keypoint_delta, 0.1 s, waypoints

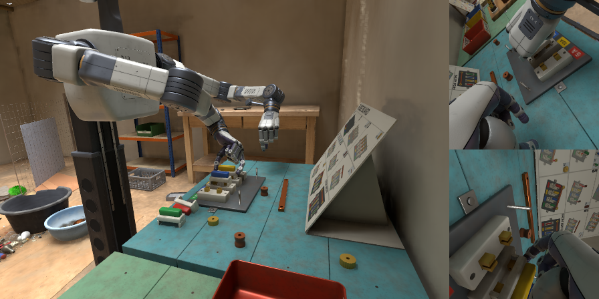R -1 275 789, -27 68 -68, 95 7 -31, 45, tips 18 5 125, 17 84 126, 6 45 63, -10 43 56, -22 42 50. L 149 240 943, 0 100 0, 36 0 93, 13, tips 15 -27 125, 15 -67 125, 6 -43 74, -10 -40 66, -21 -39 60. Base. Camera 1138, -1 25 97, 100 5 0

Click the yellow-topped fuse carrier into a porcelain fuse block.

R501500501489499504507501496t498492500i499511500m500499505r500498504l500498504 L500501500499499496502499504t500500500i500500500m500500499r500500499l500500500 B500500500
